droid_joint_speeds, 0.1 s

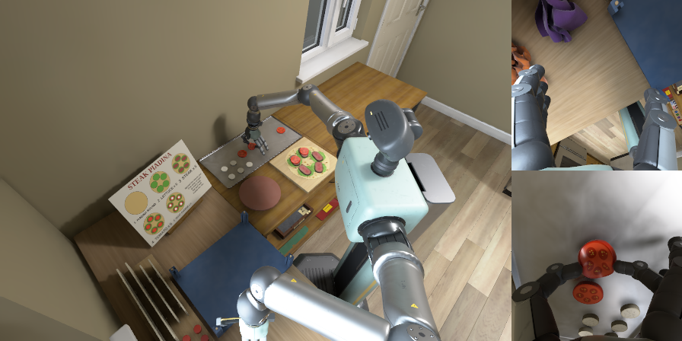R joints 64 77 -84 69 -66 0 -67, 441 -650 23, 5 -3 -100, -86 51 -6, 37, tips 0 -27 129, 23 92 137, 0 28 131, -23 92 137. L joints -24 130 24 117 -66 29 -129, 451 367 296, 0 0 -100, 0 -100 0, 126, tips 0 76 145, 23 -74 147, 0 -74 147, -23 -74 147. Torso joints 803. Base. Camera 457 542 1216, -2 -64 -77, -100 3 1

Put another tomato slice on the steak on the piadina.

[0.09, 0.07, 0.06, 0.11, -0.15, -0.04, 0.02, 0.82, 0.000, 0.000, 0.000, 0.000, 0.000, 0.000, 0.000, 0.000, 0.000, 0.000, 0.000, 0.000, 0.00, 0.00, 0.00, 0.00, 0.00, 0.00, 0.00, 0.00, 0.000, 0.000, 0.000, 0.000, 0.000, 0.000, 0.000, 0.000, 0.000, 0.000, 0.000, 0.000, 0.000, 0.000, 0.000, 0.00]
